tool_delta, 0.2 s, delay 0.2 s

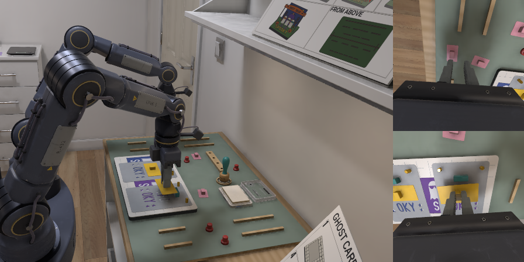R -50 559 948, 0 100 0, 35 0 -94, 11. L -79 564 1335, 2 100 1, 35 0 -94, 23. Base. Camera 626, 3 39 92, 100 -7 0

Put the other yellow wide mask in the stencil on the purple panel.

R493506518499499505496 L508483514500498499500 B500500500
